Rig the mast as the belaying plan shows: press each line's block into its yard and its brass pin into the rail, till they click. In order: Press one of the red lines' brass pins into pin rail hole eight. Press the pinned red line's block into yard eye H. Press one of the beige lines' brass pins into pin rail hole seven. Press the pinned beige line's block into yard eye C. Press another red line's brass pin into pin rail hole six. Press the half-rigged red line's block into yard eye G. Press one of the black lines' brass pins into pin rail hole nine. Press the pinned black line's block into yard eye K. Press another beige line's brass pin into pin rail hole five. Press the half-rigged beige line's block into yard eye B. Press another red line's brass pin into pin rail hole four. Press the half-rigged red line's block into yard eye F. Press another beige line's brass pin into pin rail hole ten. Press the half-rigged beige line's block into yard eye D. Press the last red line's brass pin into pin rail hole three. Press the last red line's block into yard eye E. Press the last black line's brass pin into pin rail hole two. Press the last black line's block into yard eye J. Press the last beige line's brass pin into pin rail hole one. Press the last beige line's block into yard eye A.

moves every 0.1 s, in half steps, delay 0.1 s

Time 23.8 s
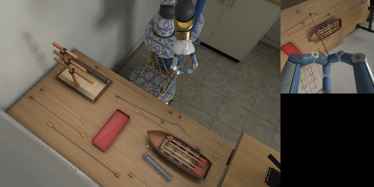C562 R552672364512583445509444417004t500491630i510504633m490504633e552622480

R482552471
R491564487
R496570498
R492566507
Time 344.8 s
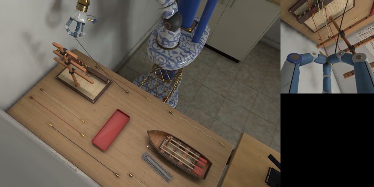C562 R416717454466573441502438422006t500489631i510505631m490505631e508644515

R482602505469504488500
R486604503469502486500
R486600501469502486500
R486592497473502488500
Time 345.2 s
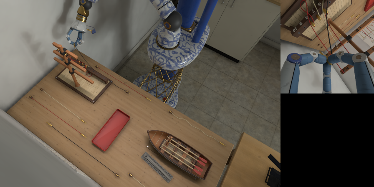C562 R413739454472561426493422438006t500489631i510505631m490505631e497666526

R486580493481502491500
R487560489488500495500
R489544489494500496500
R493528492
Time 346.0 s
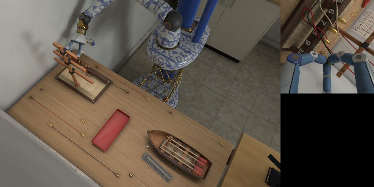C562 R409757451475553419487415449006t500489631i510505631m490505631e491684527

hold
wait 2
R500504500502500500500i492498495m507499496
R500510500504500500500t500502499i491498494m509498495
R500516498508500497500
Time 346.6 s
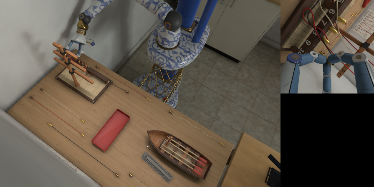C562 R409758451475554419487416448006t500489631i510505631m490505631e491684527

R502518498508500497500
R502518498506500500500m509498494
R502518500504500500500i491498493
R500514500
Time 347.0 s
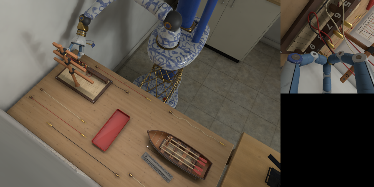C562 R409762451476557422486418444006t500490630i510505631m490505632e489684525

R500512500
R500510500
R500508500
Rt500500501i491497494
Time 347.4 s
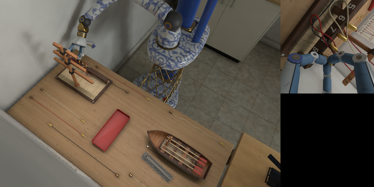C562 R409764451476558422486418444005t500491629i510506631m490505632e489685525

Rt500499501
hold
Ri490497493
Rm509498494
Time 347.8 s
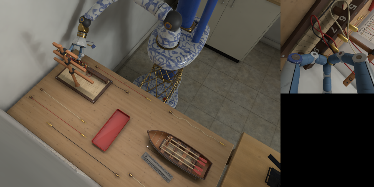C562 R409764451476558422486418444005t500490630i510505631m490505631e489685525

hold
hold
hold
hold
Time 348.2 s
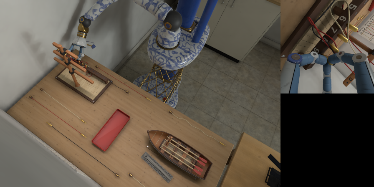C562 R409764451476558422486418444005t500490630i510505631m490505631e489685525

hold
Ri491498494
Ri496499497m505499497
Rt500499500i500500501m500500501
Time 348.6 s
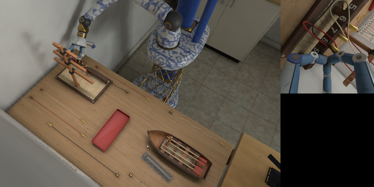C562 R409764451476558422486418444006t500490630i510505631m490505631e489685525

Ri501501500m499501500
Rt500498500i501501500m498501500
Rt500497500i502501499m498501499
Ri502502500m498501500
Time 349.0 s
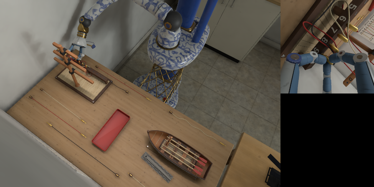C562 R409764451476558422486418444010t500488630i512506631m489506632e489685525

R500500500i502501500
Rt500498501m498502500
R500496500t500497502i501501501m498502501
R500488500t500497502i501501501
R500478500502500500500
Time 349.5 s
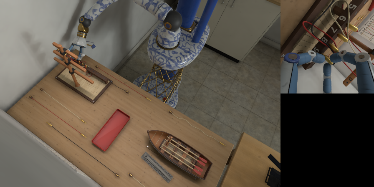C562 R409763451476558422486418444016t500484631i514508632m486508632e489684525

R500470498504500498500t500499501
R502470496516500495500
R500474496531500490500
R499480492547498485500
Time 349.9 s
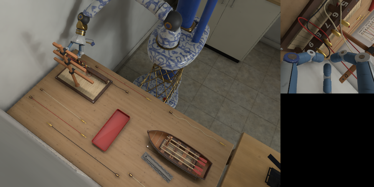C562 R409758451478567429483426435017t500483632i514508632m486508632e489674518

R497482490557498482500
R497484490561498482500
R497486492561498480500t500501500
R497490492561498480500t500505500i496498500m504497500
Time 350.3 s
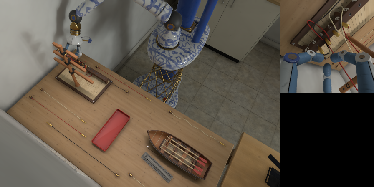C562 R409756451489592462477460411017t500483632i514508632m486508632e486661492

R497498492561498482500
R498504494553498484500t500505500i496498500m504497500
R500504496539498487500t500504500i496498500m505498500
R500504498524500492500t500504500i496498500m505498500
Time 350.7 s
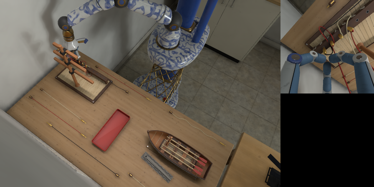C562 R409755451499600494476494403007t500489632i510506633m490506633e484664476

R502502500512500497500t500504500i496497500m505498500
Rt500505500i496497500m504497500
Rt500501500i499499499m501499499
Rt500503498i496498497m504497497
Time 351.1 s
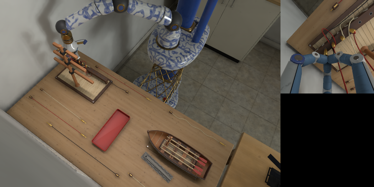C562 R409756451501600501476502403000t500492633i507504633m493504634e483668470

R498506502m505497497
R498516506m505497497
R499522508498500502500
R500526506t500503498
R500524504
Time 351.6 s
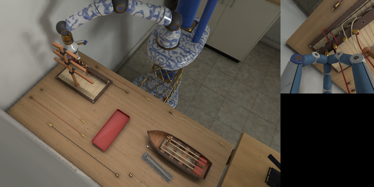C562 R409759452500600501476501403000t500493633i507504633m494504634e482669471

R500524502
R500526500t500511492i485491488m515491487
R500530500t500519485i476486476m523486475
R502530500t500521481i473485470m526484469
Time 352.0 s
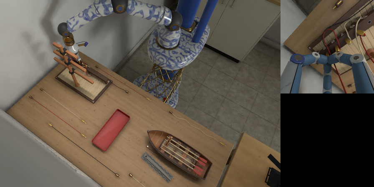C562 R409762452500600500476500403000t500494631i506503632m495503632e482670471

R500534502t500520483i474485472m526485471
R500534500
R502534500
hold
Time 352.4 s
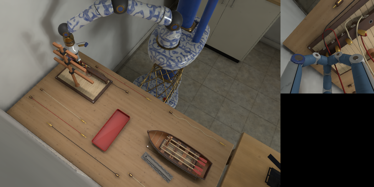C562 R408763452499600500476500403000t500495630i506503630m495503631e482671471

hold
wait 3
R500532500t500519484i475486474m525485473
R500528500t500512491i482490484m518489483
R502520500t500500498i496498496m504497495
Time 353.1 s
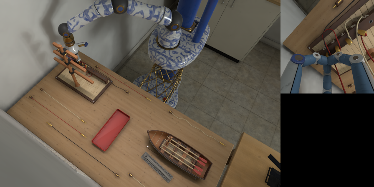C562 R408763452499600500476500403000t500495630i506503630m495503631e482671471

R502510500t500492502i505503502m494503501
R502496502t500491503i507505503m492505503
R500480502t500492504i507505505m492505504
R500464502t500496502i505503503m494504503
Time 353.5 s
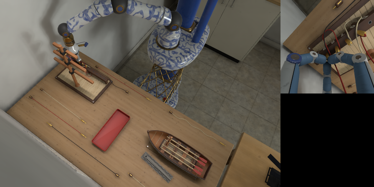C562 R409761452500600501476501403011t500486632i511507632m488507632e482669471

R504458504t500500501i501501500m499501500
R513458515t500501500
R520462531i499499500
R531464546m501499500
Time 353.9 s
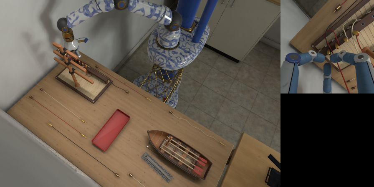C562 R411753455500600500476500403013t500486633i512508633m487508633e485662473

R538470558
R540474559
R536480554
R527486540e520472529
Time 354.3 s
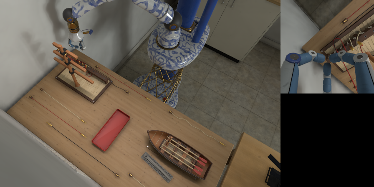C562 R419747467500600500476500403012t500486633i512507633m488507633e492651480

R518492527
R509498513
hold
hold
